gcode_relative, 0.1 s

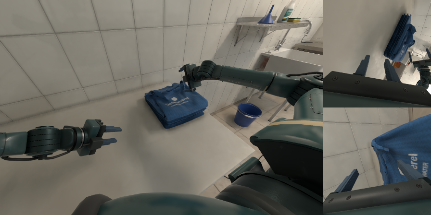R 586 -442 985, 79 -13 -60, -61 -1 -79, 110. L 442 -10 914, 26 -72 -64, 21 -61 77, 41. Base. Head -28 40. Camera 104 -40 1296, 68 -36 -64, -47 -88 0

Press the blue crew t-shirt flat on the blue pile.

T1 G91 G1 X2.4 Y-0.5 Z-4.1
